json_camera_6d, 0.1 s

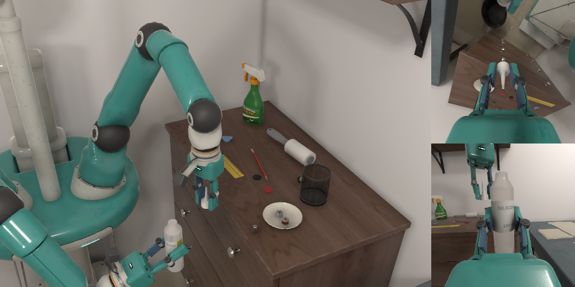R -88 229 1059, 83 -56 8, 41 51 -76, 37. L -22 135 1112, 1 83 55, -79 -33 51, 26. Camera 899, 0 -84 -55
{"right": {"position": [-0.088, 0.229, 1.059], "rotation": [-0.383, -0.657, -0.649, 0.413, 0.507, -0.757], "gripper": 0.037}, "left": {"position": [-0.022, 0.135, 1.112], "rotation": [-0.607, 0.442, -0.661, -0.795, -0.331, 0.508], "gripper": 0.026}}

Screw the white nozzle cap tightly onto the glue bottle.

{"right": {"position": [-0.088, 0.229, 1.059], "rotation": [-0.382, -0.658, -0.649, 0.414, 0.506, -0.757], "gripper": 0.030}, "left": {"position": [-0.053, 0.133, 1.060], "rotation": [-0.444, 0.493, -0.748, -0.896, -0.242, 0.372], "gripper": 0.016}}
